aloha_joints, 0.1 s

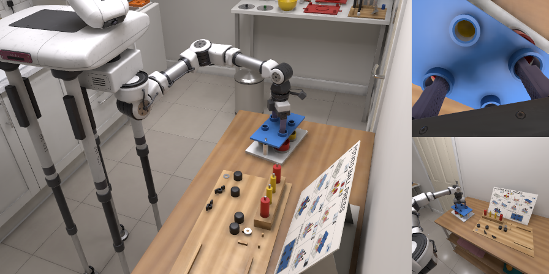R joints -71 104 92 91 76 88 -51, 739 227 93, 0 -1 -100, 52 -86 1, 88. Torso joints 607. Base. Camera 1006 -1050 967, -34 74 -58, 92 38 -6
[-1.237, 1.807, 1.600, 1.592, 1.327, 1.532, -0.890, 0.80, 0.607, 0.000, 0.000, 0.000]

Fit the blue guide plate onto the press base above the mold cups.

[-1.241, 1.807, 1.599, 1.598, 1.327, 1.532, -0.892, 0.70, 0.606, 0.000, 0.000, 0.000]
